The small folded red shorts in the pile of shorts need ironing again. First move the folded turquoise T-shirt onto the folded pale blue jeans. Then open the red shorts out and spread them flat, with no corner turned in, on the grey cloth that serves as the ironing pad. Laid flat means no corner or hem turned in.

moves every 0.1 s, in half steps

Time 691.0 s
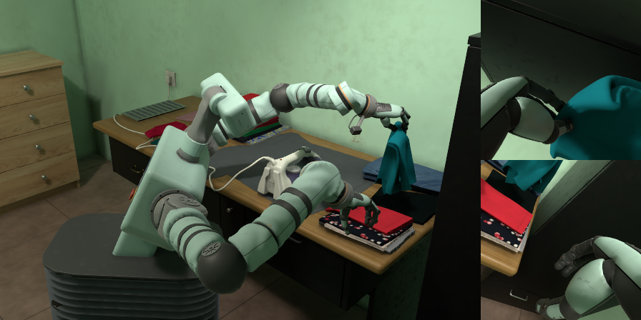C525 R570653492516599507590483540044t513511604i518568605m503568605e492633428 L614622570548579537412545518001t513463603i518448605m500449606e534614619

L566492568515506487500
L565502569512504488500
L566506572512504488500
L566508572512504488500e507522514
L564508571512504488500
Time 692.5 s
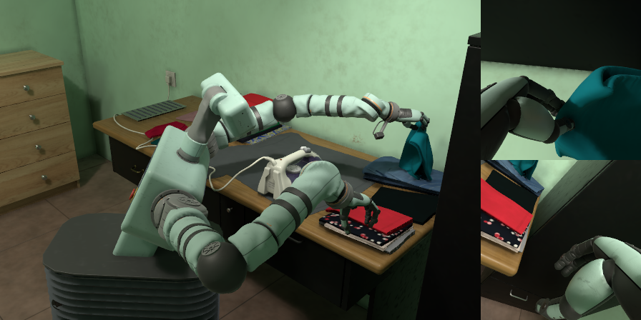C525 R570653492516598507590483540044t513511604i518568605m503568605e492633428 L644642619553569549415542533001t515463603i518449605m508449606e535629637

L460540550490498508500
L461540546488498508500
L462540544489496506500
R497496501 L465544543488496503500
L466546540488496503500
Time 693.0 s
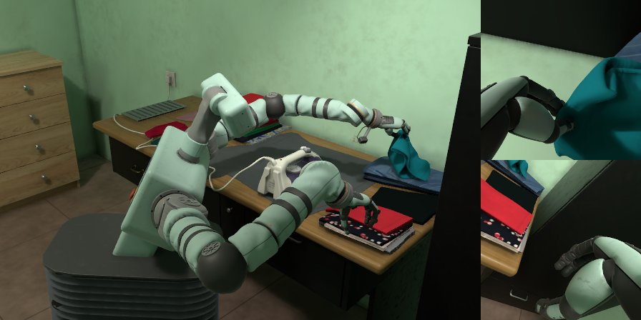C525 R570653492516599507590483540044t513511604i518568605m503568605e492633428 L635655631549576543413541526001t515463603i518449605m508449606e528633654

L470548532487496505500
L473548530485494504500
L478548525484494506500
L479548521485494509500
L481548518486494511500e498510505
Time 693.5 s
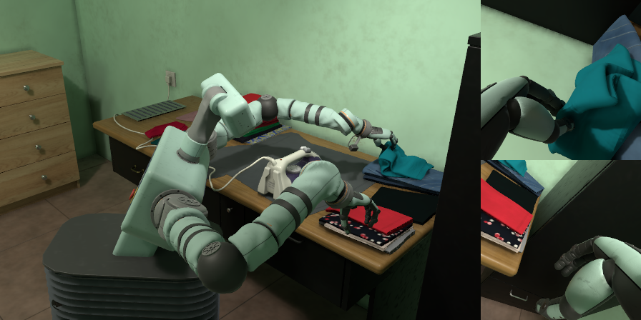C525 R570653492516599507590483540044t513511604i518568605m503568605e492633428 L628669638542584534409539516001t514463603i518449605m508449606e523637662

L484544515487492514500
L487538509487492514500
L490534508490494513500
L493524506493498510500
L494514504495498506500
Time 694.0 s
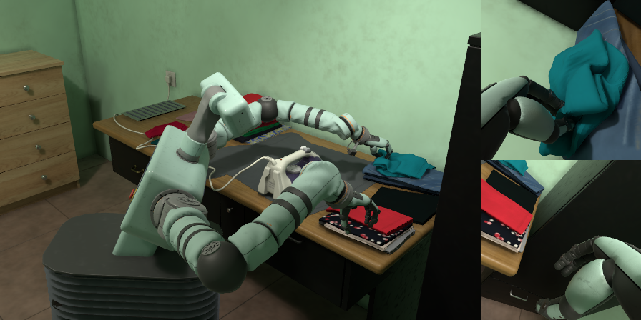C525 R570653492516599507590483540044t513511604i518568605m503568605e492633428 L626679640531591528405530508001t514463603i518449605m508449606e522639663

L497506503
L497502503499500502500
hold
hold
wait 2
L496498505
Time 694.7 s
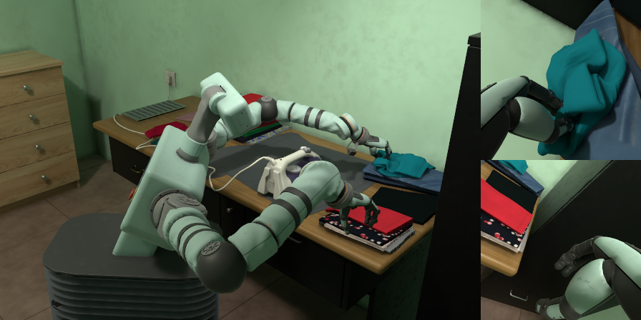C525 R570653492516599507590483540044t513511604i518568605m503568605e492633428 L625679640530591527405529508001t514463603i518449605m508449606e522639663

L494498508498504499500
L490500513496508498500
L483500518496510498500
L482500520496512498500
L484500521496510498500
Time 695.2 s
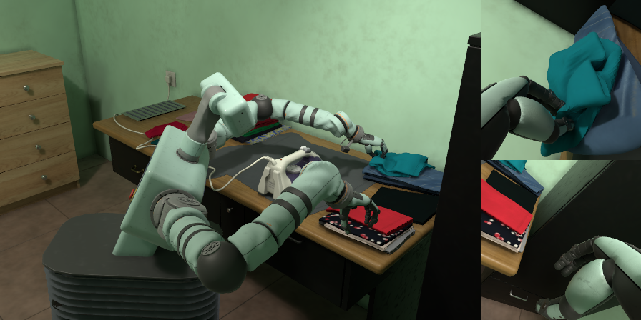C525 R570653492516599507590483540044t513511604i518568605m503568605e492633428 L622679644534592521406531515001t514463603i518449605m508449606e518639667

L486498516496508498500
L489498510496506498500
hold
L497498503
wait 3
Lt504467477i498526486m496515492
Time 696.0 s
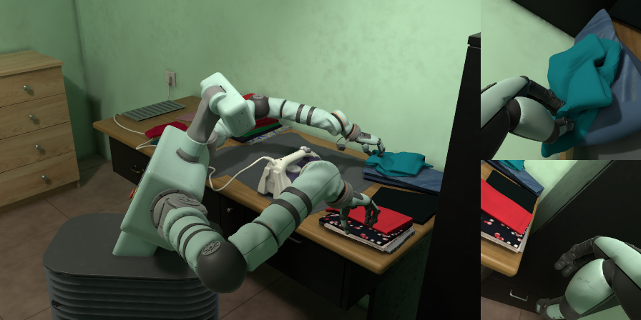C525 R570653492516599507590483540044t513511604i518568605m503568605e492633428 L621679645535592518407532517001t514463603i518449605m508449606e515639670

Lt501486492i499511495m496505496
L497498501t499516502i500489501m498488500
Lt499532502i500478500m499482500
Lt499535501i499476500m499478500
Lt499525500i499479499
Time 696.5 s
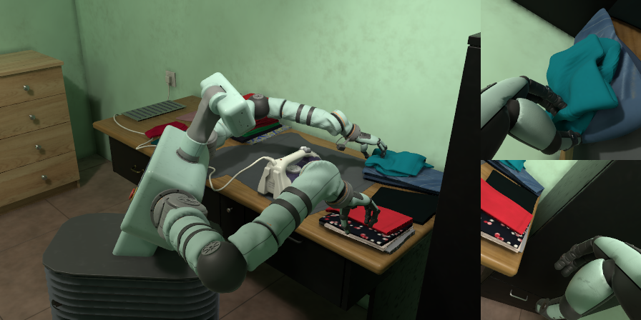C525 R570653492516599507590483540044t513511604i518568605m503568605e492633428 L621679646535592518407532517041t513486605i518432606m504433606e515639670

Lt500510499i499486498m499493500
Lt500501500
hold
L498496499i501505501
L498494499i501507501
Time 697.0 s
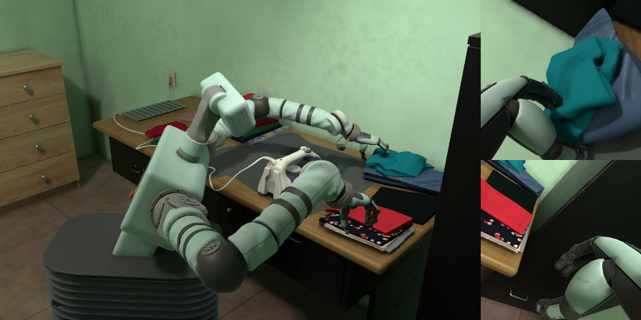C525 R570653492516599507590483540044t513511604i518568605m503568605e492633428 L621679645535592518407532517059t513495605i517421605m503426605e515639670

Li501507501
L497494501
L497492501
L496492500
L491488500
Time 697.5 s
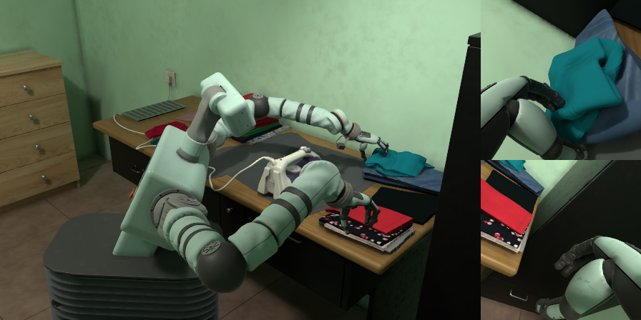C525 R570653492516599507590483540044t513511604i518568605m503568605e492633428 L621678646535592518407532517057t513495605i518426605m503426606e515639670

L487482500
L483476499
L483468494501500503500
L485460484500498504500
L489452475502496505500
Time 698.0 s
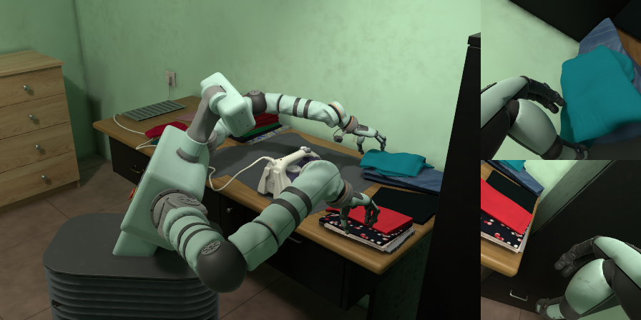C525 R570653492516599507590483540044t513511604i518568605m503568605e492633428 L617670644533592519406530516057t513495605i518426605m503426606e513636671

L495444467501496507500
L497440463501496507500e526474472
L499444464501496507500
L498454471502496505500
L498468481500498504500
